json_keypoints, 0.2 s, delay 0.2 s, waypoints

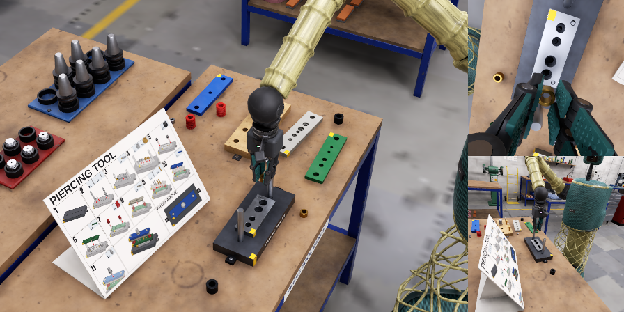R 704 33 160, -1 -1 -100, 92 -38 -1, 18. Base. Camera 651 1276 1387, 8 -73 -68, -99 -10 0
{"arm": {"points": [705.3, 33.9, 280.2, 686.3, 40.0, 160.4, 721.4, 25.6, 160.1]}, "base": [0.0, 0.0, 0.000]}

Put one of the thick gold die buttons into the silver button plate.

{"arm": {"points": [704.7, 37.7, 231.0, 694.9, 41.3, 111.0, 713.4, 33.7, 111.0]}, "base": [0.7, 0.0, 0.001]}
